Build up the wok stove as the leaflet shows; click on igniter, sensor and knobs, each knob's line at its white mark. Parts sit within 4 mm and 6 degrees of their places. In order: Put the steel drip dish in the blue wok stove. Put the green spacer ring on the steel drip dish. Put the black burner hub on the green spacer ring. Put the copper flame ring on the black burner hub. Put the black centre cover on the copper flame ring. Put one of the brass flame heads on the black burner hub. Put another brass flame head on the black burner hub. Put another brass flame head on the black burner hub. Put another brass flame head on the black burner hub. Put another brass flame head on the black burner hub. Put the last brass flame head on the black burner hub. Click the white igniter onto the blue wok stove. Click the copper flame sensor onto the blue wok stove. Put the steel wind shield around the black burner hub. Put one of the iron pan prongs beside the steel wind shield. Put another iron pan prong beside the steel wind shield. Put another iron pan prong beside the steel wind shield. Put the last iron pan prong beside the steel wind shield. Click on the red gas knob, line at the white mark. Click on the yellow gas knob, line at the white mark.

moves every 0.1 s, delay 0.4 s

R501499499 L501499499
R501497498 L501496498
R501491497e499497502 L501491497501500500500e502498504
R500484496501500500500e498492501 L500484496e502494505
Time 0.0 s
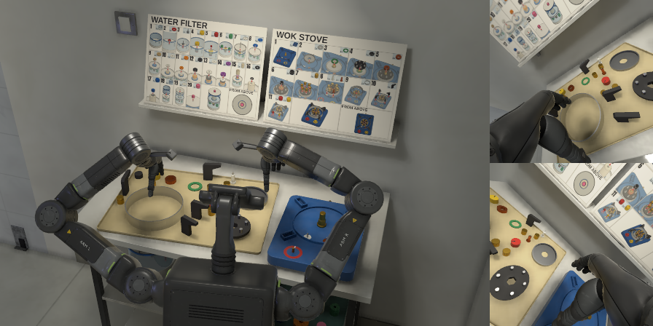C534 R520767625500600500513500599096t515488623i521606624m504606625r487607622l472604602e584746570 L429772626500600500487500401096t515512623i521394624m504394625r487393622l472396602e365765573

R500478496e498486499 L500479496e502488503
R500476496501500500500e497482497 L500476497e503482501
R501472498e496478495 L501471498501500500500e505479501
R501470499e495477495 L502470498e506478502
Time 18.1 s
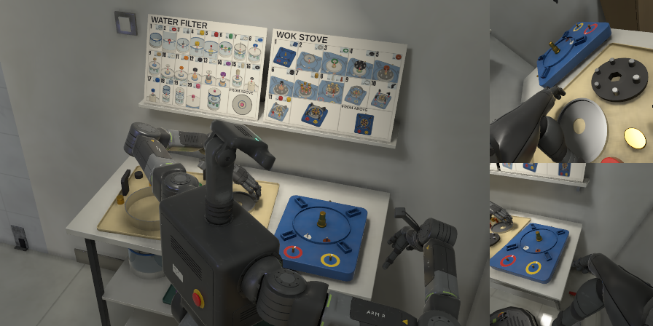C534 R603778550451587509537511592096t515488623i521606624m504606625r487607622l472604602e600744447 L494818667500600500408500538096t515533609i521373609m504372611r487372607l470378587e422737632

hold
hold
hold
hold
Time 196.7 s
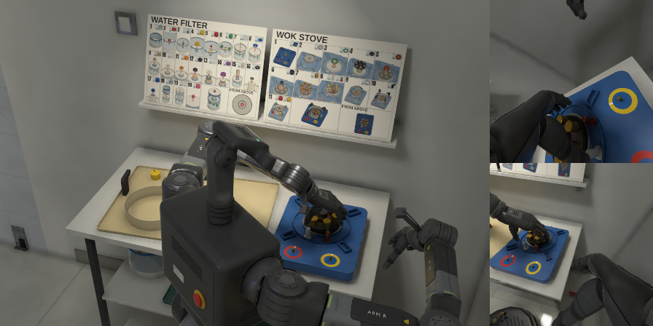C534 R603778549451586509537511592096t515488623i521606624m504606625r487607622l472604602e600743447 L564797607500598520400501495092t516505624i521400625m504398625r488398622l472402606e473738639

L449498527497494503500t500490500i500510500m500512500r500512500l500512500
L448501527497494503500t500491500i500512500m500512500r500512500l500513500
L448503527497494503500t500491500i500512500m500512500r500512500l500506500
L450504526497494503500t500498499i500503499m500501499r500506500l500503500
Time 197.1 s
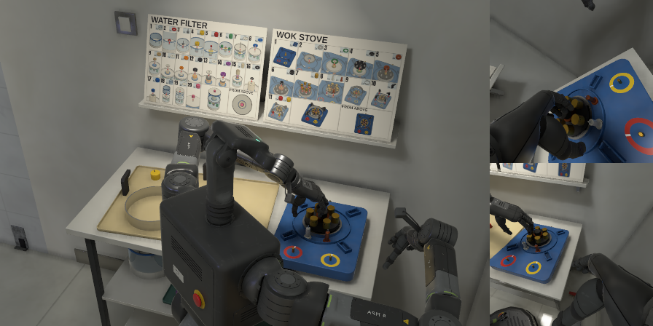C534 R603778549451586509537511592096t515488623i521606624m504606625r487607622l472604602e600743447 L549792614496598518401498489061t515490625i521415626m504414625r488413622l473414609e457735640

L449504527497494504500t501486497i500509498m500505499r500504500l500502500
L449505527497494503500t500497500i500502500m500503500
L449506527497494503500t501492498i500506499m500504499
L449506527497494503500t500504501i500499501m500501500
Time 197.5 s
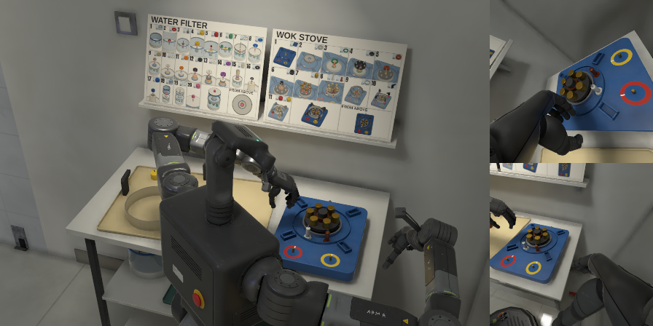C534 R603778549451586509537511592096t515488623i521606624m504606625r487607622l472604602e600743447 L529793625492599513402494482033t515477625i521429626m504429626r488429622l472429609e434735637

L450506527497494503500t500503501e463500473
L450507527496494503500m500500501e466503473
L449508527496494503500
L449507527497494502500
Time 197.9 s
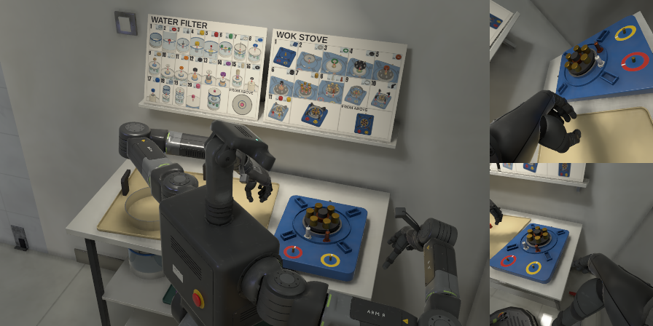C534 R603778549451586509537511592096t515488623i521606624m504606625r487607622l472604602e600743447 L508795636487599508404489474021t515470624i521435625m504433625r488433622l472431609e413734628

L449509527497494503500
L450509527497494503500
L451511526497495503500e487501484
L451512526497495502500e489502486
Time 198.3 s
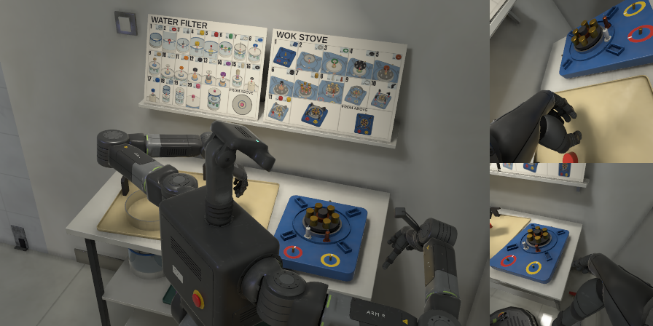C534 R602778549451586509537511592096t515488623i521606624m504606625r487607622l472604602e600743447 L488798647483599502407485467024t515473624i521434626m504433625r488433622l472431609e400735617

L454513525497495502500e493503491
L458513523497495502500e496503494
L463512519497495502500e498502497
L468511516498496501500
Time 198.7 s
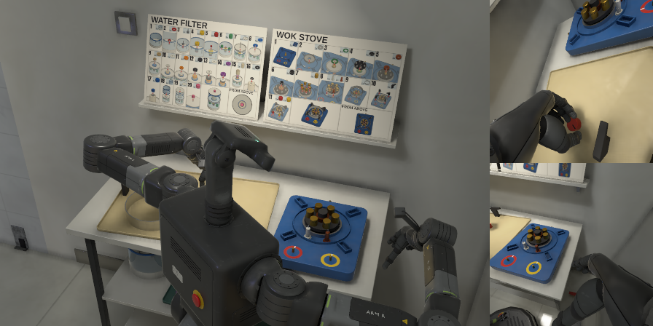C534 R602778549451587509537511592096t515488623i521606624m504606625r487607622l472604602e600743447 L470802656480598497410480461024t515473625i521434626m504433625r488433622l472431609e393734609

L476507514499497501500
L480508511499498501500
L488504507
L495501502500499501500
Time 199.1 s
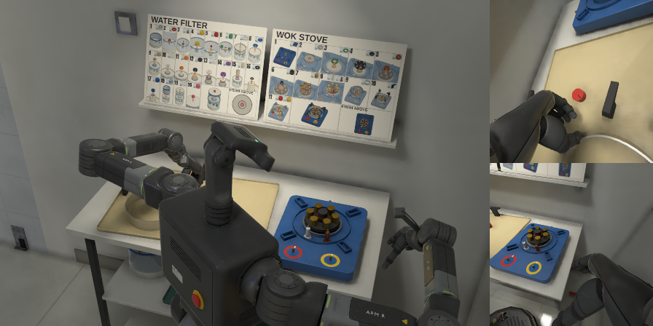C534 R602778549451586509537511592096t515488623i521606624m504606625r487607622l472604602e600744447 L450808667478597490414476455024t515473625i521434626m504433625r488433622l472431609e391735606

hold
hold
hold
hold
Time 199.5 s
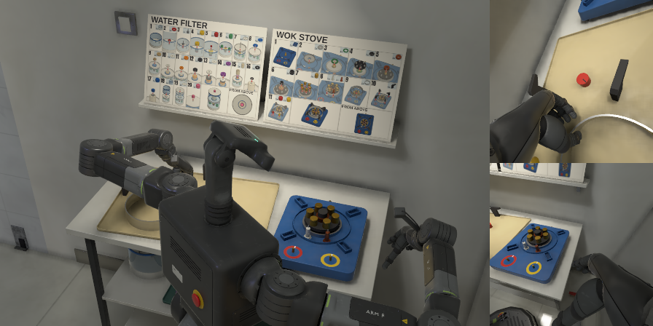C534 R602778549451587509537511592096t515488623i521606624m504606625r487607622l472604602e600743447 L441811671478597488415475453024t515473625i521434626m504433625r488433622l472431609e391735606

hold
L502499499
L503499499
hold
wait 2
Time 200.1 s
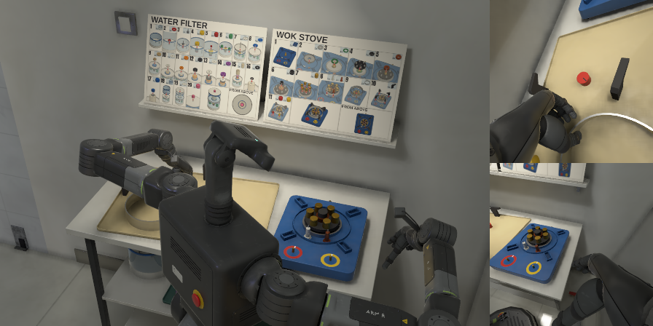C534 R602778549451587509537511592096t515488623i521606624m504606625r487607622l472604602e600743447 L441811671477597487416474453024t515473625i521434626m504433625r488433622l472431609e391735606

L500502499
L499507499
L500514499
L501518500
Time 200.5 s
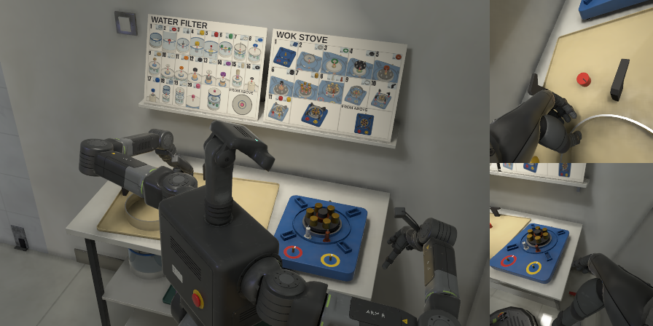C534 R602778549451587509537511592096t515488623i521606624m504606625r487607622l472604602e600743447 L442811671477597487416474453024t515473625i521434626m504433625r488433622l472431609e391735606

L501519500
L501515500
L500508499
hold
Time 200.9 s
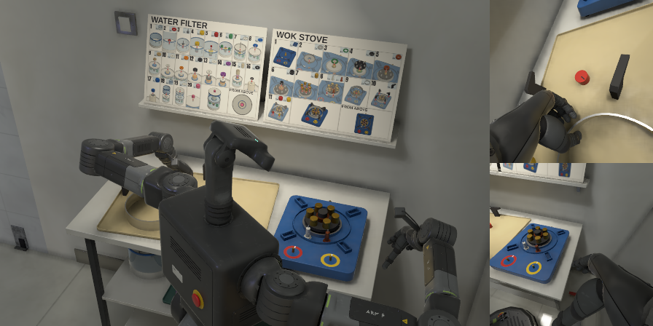C534 R602778549451587509537511592096t515488623i521606624m504606625r487607622l472604602e600743447 L441815671477597487416474453024t515473625i521434626m504433625r488433622l472431609e391735607

hold
hold
hold
Lt500494500i500506500m500505500r500505500l500505500
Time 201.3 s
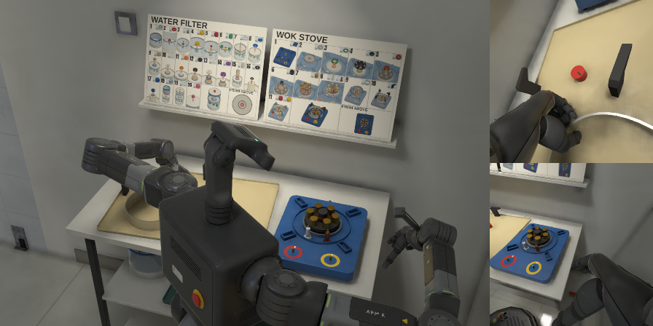C534 R602778550451587509537511592096t515488623i521606624m504606625r487607622l472604602e600743447 L441821671477597487416474453024t515473625i521434626m504433625r488433622l472431609e393736609

hold
Li500507500m500505500r500506500l500505500
Lt500495500i500507500m500505500r500506500l500505500
Lt500495500i500506500m500505500r500506500l500505500
Lt500495500i500507500m500505500r500506500l500505500
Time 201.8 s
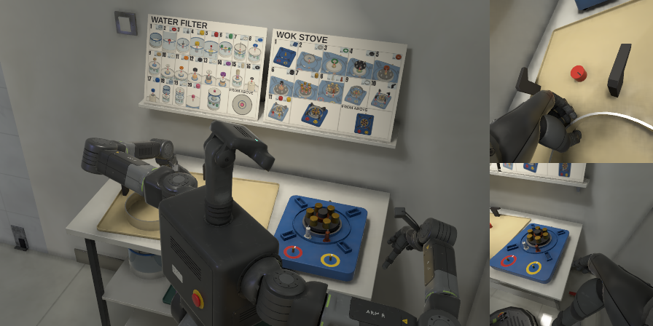C534 R602778549451587509537511592096t515488623i521606624m504606625r487607622l472604602e600743447 L441821671477597487416474453019t515470625i521437626m504436625r488436622l472434609e393736609

Lt500495500i500504500m500506500r500506500l500505500
Lt500495500i500502499m500505500r500505500l500505500
Lt500498499i500504498m500501499r500504500l501506500
L500499499500501500500t501485494i499512496m500502498r500506500l501507500
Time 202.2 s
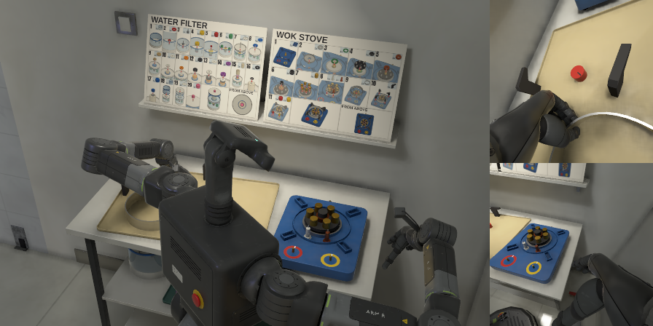C534 R602778549451587509537511592096t515488623i521606624m504606625r487607622l472604602e600743447 L441821671477597487416474453006t515464625i521444626m504442626r488443622l472440609e393736609

Lt503472487i498518493m500505497
Lt505463480i497521490m500508496
hold
Lt504464481i496523489m501506497
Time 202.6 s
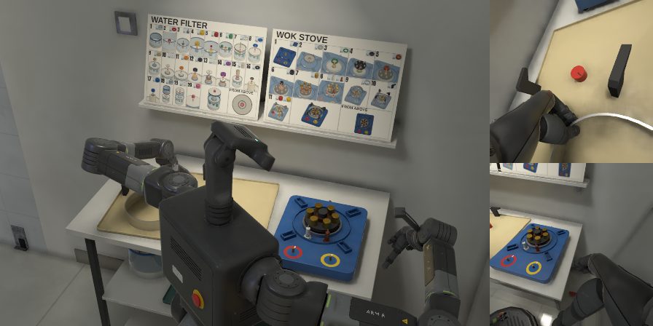C534 R602778549451587509537511592096t515488623i521606624m504606625r487607622l472604602e600743447 L441821671477597488416474453001t515463625i521448626m504447625r488449622l472447609e393736609

Lr501505497
hold
L502499500
hold
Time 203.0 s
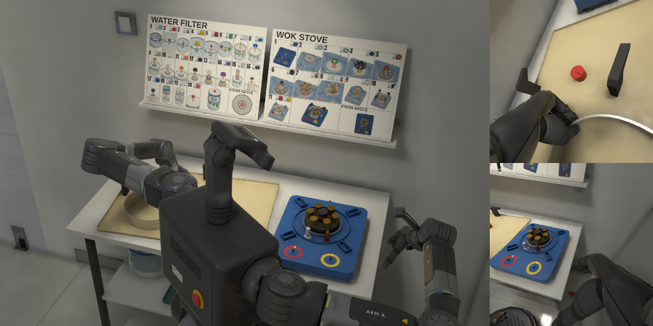C534 R602778549451587509537511592096t515488623i521606624m504606625r487607622l472604602e600743447 L441821671478597488415474453000t516460624i523448626m503449623r487453622l473451609e393736609

hold
hold
L501489499
L502479499
L504468499500499501500e494500492
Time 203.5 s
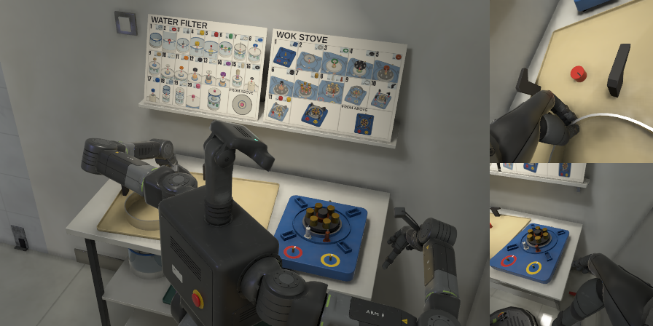C534 R602778549451587509537511592096t515488623i521606624m504606625r487607622l472604602e600743447 L441821671478597488415475453000t516460624i521447626m504449624r487454621l473451609e393736609

L507461498t503465481i497525488m500508496r501502499
L514453497500498500500
L521451496499497501500
L535460495499495501500
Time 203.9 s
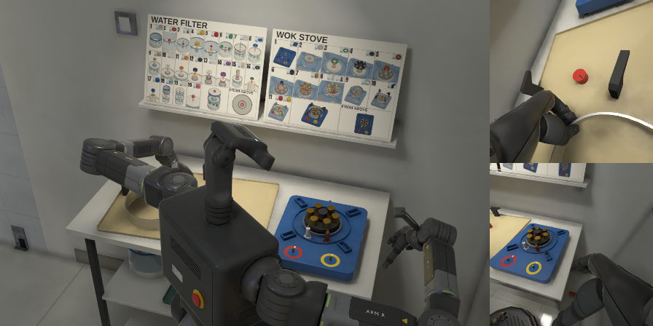C534 R602778550451587509537511592096t515488623i521606624m504606625r487607622l472604602e600743447 L442816671478597488415475453000t516460624i521447626m504449624r488455621l473451609e392735608

L548473493499493501500
L557483491499492501500
L560488490499492501500
L560490490499492501500
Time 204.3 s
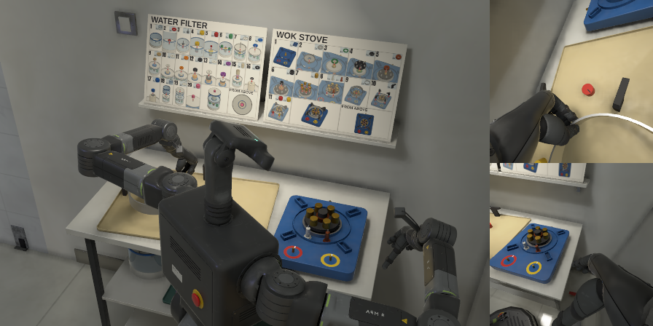C534 R602778549451587509537511592096t515488623i521606624m504606625r487607622l472604602e600743447 L448799670478597488417475450000t516460624i522447626m503449624r488454621l473451609e390734605

L559491490499491500500
L559491490500491500500
L559492490500492500500
L559492490499492501500
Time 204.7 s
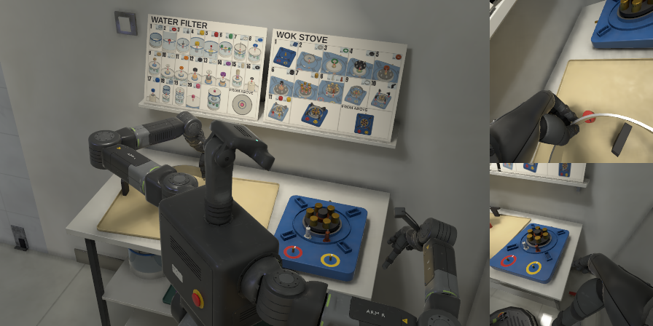C534 R602778549451587509537511592096t515488623i521606624m504606625r487607622l472604602e600743447 L470793667479597485423475442000t516460624i522447626m503449624r488454621l473451609e397733614

L560492490499491501500
L560493490500491500500
L558493490500492500500e550499522
L559494489500492500500e553498519
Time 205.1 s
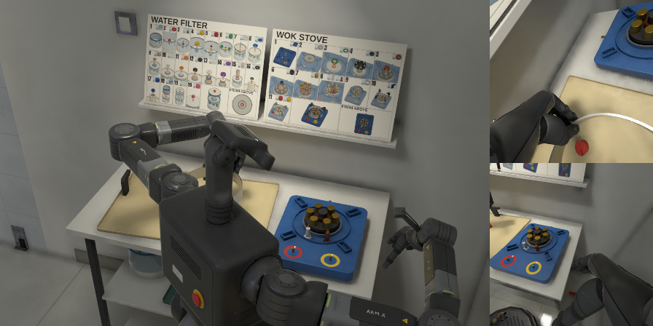C534 R602778550451587509537511592096t515488623i521606624m504606625r487607622l472604602e600743447 L493790663482597483430475433000t516460624i522447626m503449624r488454621l473451609e410733625

L559494489500491501500e557497516
L559496489499491501500m501508495r500502499e559499512
L559495490500492500500e558498507
L557496489500492500500e559498503
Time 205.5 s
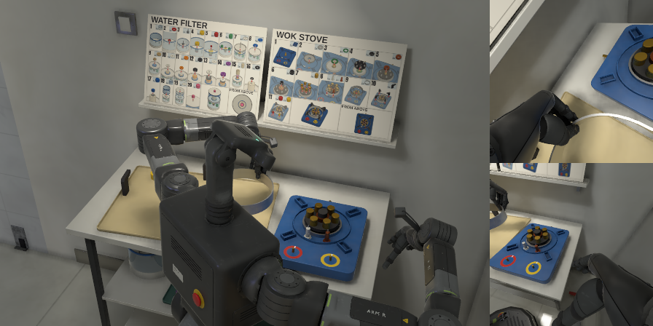C534 R603778550451587509537511592096t515488623i521606624m504606625r487607622l472604602e600743447 L517788659484597480438474426000t516460624i522447626m503449624r488454621l473451609e429734635

L557497489500492500500e560499499
L554502490499492500500e558501495
L551504491500493500500
L544507492500493500500
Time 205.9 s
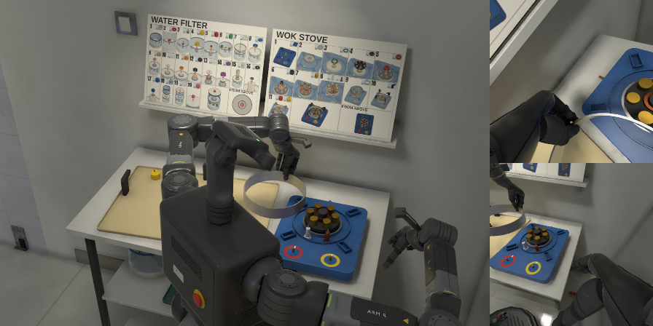C534 R603778550451586509537511592096t515488623i521606624m504606625r487607622l472604602e600743447 L541787656486597479447475419000t516460624i522447626m503449623r488454621l473451609e452734640

L536510493500494500500
L528509495500496500500
L522506495500497500500
L512503497
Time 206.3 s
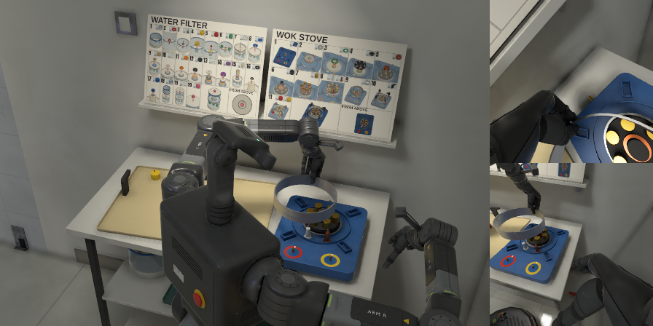C534 R603778549451586509537511592096t515488623i521606624m504606625r487607622l472604602e600743447 L563788652488597477457474414000t516460624i522447626m503449623r488454621l473451609e475734639

hold
hold
L498498500499500499500t502465482m502509496
hold
